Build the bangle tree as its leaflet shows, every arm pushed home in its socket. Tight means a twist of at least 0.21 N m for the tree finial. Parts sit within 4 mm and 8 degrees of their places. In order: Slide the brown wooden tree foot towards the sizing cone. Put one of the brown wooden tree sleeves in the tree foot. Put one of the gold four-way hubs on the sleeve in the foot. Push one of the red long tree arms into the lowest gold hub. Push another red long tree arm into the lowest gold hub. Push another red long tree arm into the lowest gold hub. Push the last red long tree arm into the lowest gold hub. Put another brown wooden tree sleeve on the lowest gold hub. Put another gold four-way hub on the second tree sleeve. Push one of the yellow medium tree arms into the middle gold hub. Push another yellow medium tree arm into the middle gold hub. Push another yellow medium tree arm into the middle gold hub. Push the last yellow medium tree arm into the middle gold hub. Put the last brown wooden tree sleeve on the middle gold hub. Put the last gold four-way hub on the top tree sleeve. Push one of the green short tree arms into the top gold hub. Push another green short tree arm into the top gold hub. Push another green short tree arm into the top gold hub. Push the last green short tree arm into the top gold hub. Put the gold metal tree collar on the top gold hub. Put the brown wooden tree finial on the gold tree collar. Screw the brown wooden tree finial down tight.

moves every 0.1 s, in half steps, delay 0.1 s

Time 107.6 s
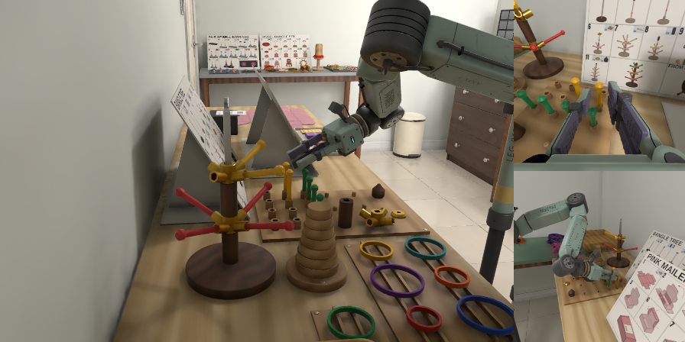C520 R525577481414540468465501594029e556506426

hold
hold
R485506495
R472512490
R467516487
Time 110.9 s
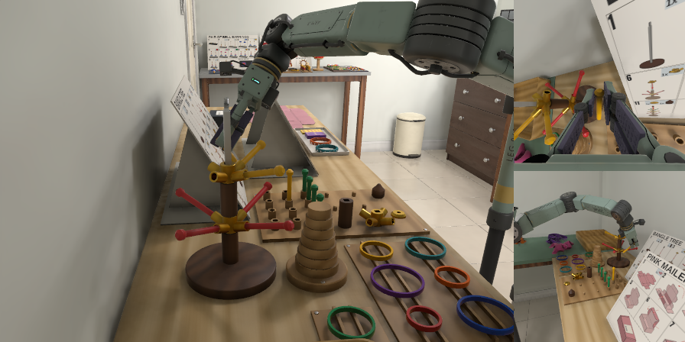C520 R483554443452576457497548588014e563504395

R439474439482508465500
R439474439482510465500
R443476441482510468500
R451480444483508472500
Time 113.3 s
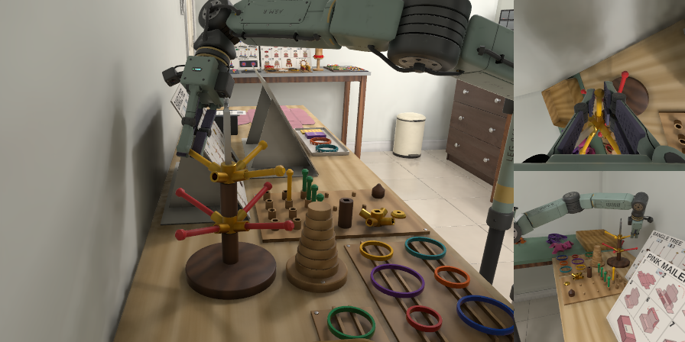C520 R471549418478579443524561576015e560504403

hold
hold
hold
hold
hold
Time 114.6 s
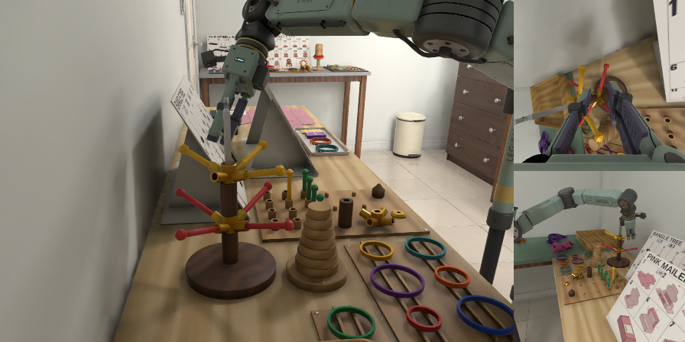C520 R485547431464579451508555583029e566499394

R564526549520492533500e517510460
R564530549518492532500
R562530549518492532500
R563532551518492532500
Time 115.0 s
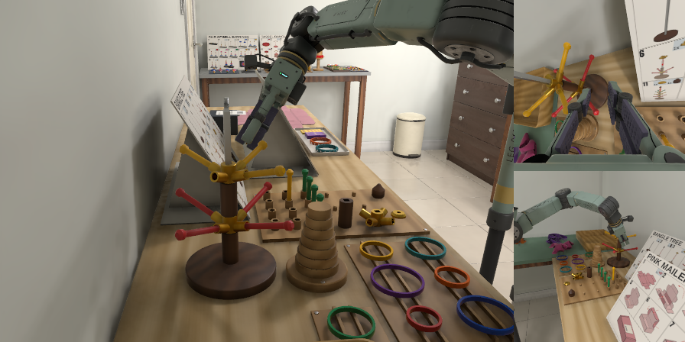C520 R499552441448575458491544589029e570500386

R563532551518492532500
R561536552518492532500
R561540555518492532500
R560544556518492532500
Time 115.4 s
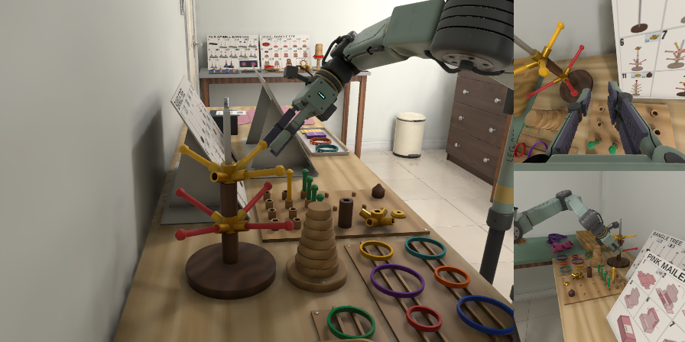C520 R511559452434566465478528593029e569502385

R561548558518490532500
R557552559517492530500
R551556559519492529500e460522583
R540554550516494526500e471498592
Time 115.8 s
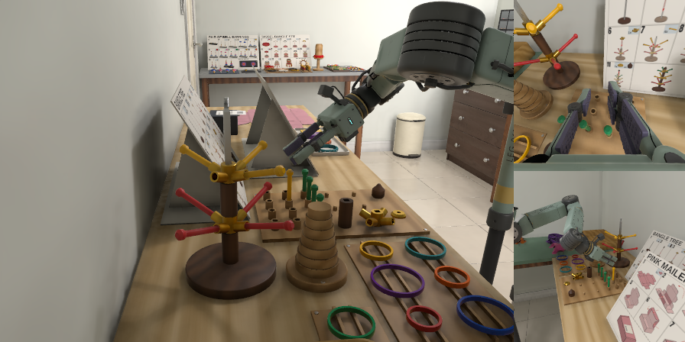C520 R523569464422554468468510594029e562508395

R519538529511496517500e486484567
R500524511504498507500e494490532
R492512500e500494508
hold
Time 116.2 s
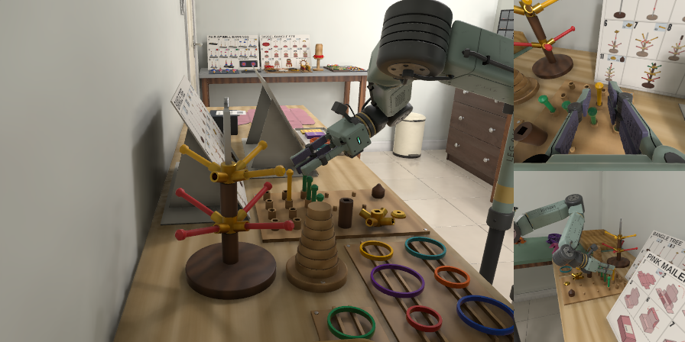C520 R526576469417546469465500594029e558507409

hold
hold
R486508494
R474516489
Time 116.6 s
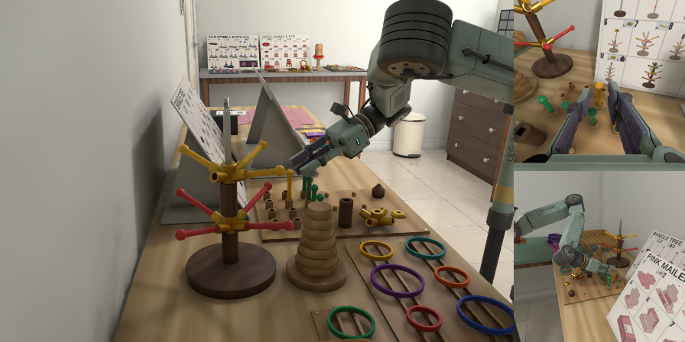C520 R526576469417547469465500594029e558507409

R468518486
R474514489
R483508494
hold
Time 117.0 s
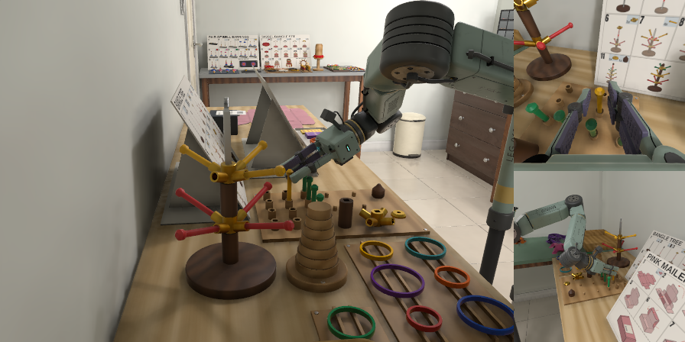C520 R520580466417547469465501594029e558508407

R500500500
R500500500503500500472
hold
R500500500500500500500
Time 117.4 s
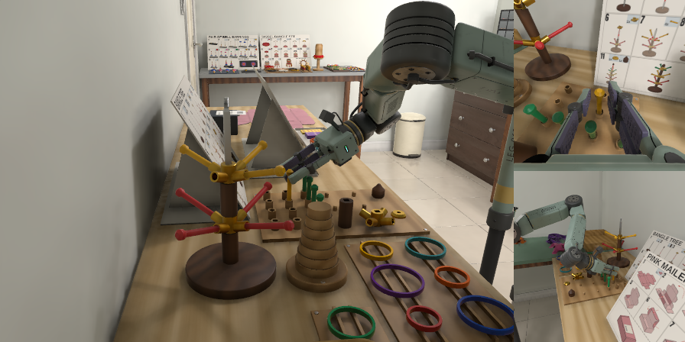C520 R520580466417547469465499594028e558509406

hold
hold
hold
hold
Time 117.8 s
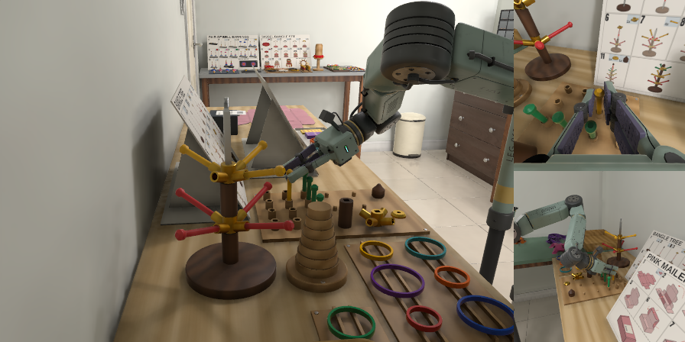C520 R520580466417547469465500594015e558509406

hold
R500482500
R501460499
R500436489503500497500
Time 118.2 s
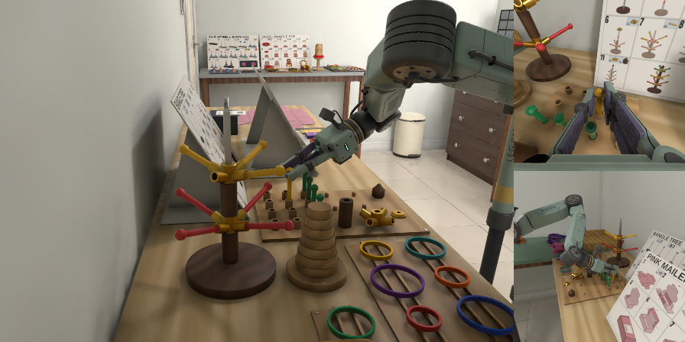C520 R520577466417547469465500594014e558508406

R498424474509500495500
R495426447517500489500e556470389
R493440422526502484500e574504353
R488448405531502480500e596518338
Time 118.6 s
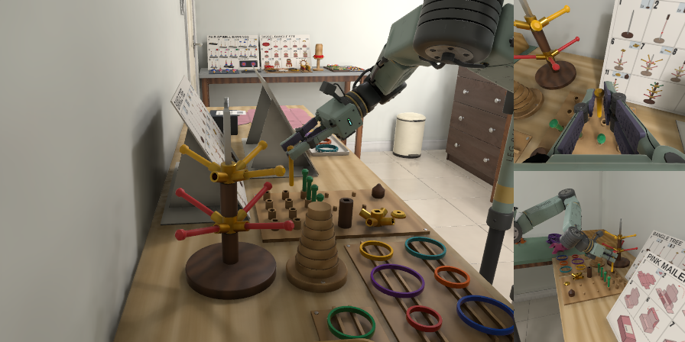C520 R520565461419552473465495594014e566501393

R484450400532502482500
R481454403530502483500
R480456404530502483500
R477456401532502482500
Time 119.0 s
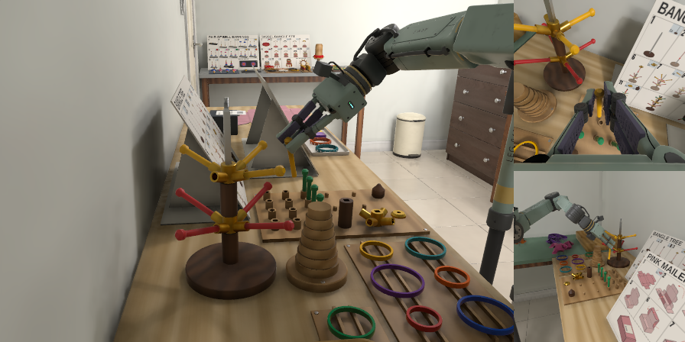C520 R517553439428569489465478591014e586505363

R476458400532502482500
R473462403529502481500
R469462404529502481500
R465466402529502481500
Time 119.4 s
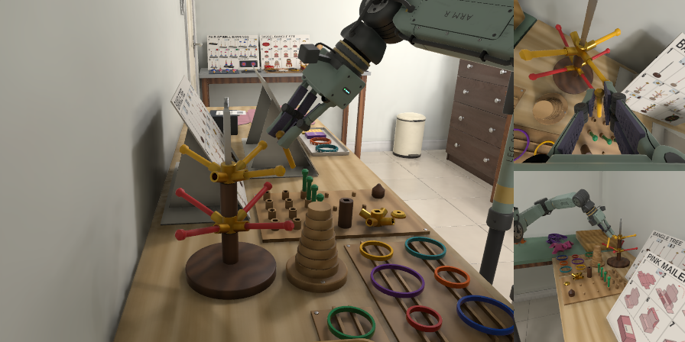C520 R511545419439579506462464585014e605514348

R460470403529502481500
R450480407529502481500
R441486413529502481500
R431496416528502483500
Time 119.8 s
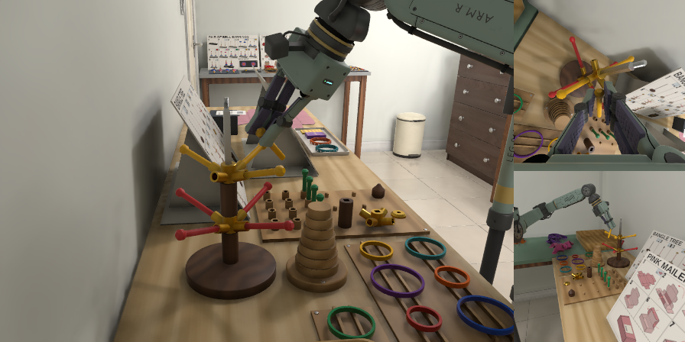C520 R502539400450583525458452577014e608521345

R425504425525502485500
R416516433523500487500
R412524442522500488500
R413530452519500488500
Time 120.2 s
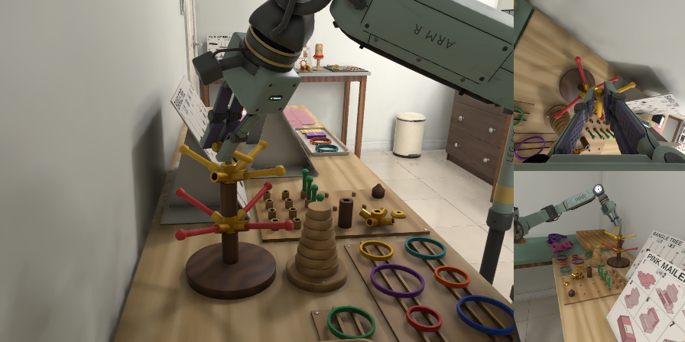C520 R487540385460582542453443567014e596525351

R424532464515500489500
R450528484507498493500
R479518501503498497500
R494508505
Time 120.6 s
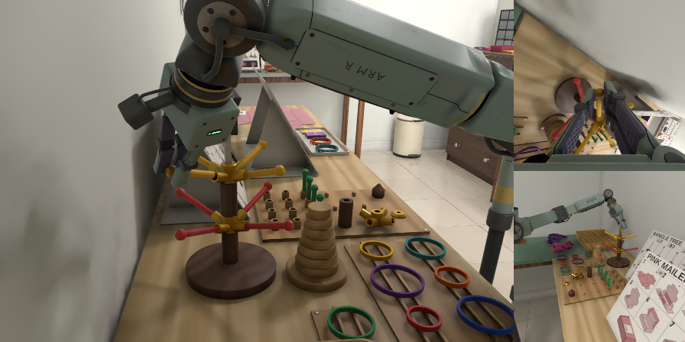C520 R474546379466580550450440562014e580525363

hold
hold
hold
R503500503
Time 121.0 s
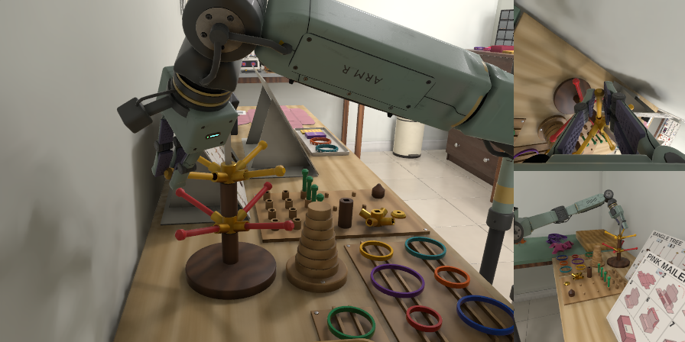C520 R473547379466579550450439562014e579525363

R505504506499498501500
R508506509
R511506512
R511506517
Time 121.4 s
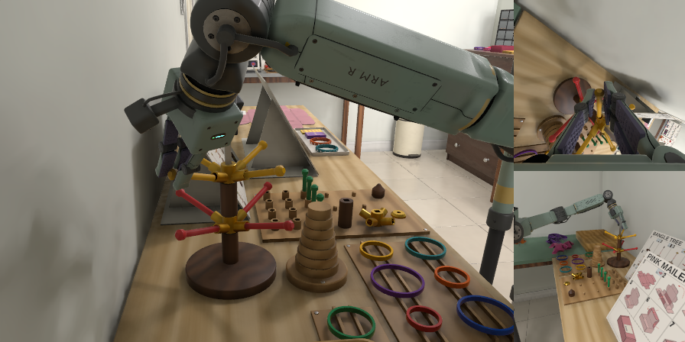C520 R475548381465580549449440562014e581526361

R513508518501500499500
R513510520
R513508518500498500500
R509506510
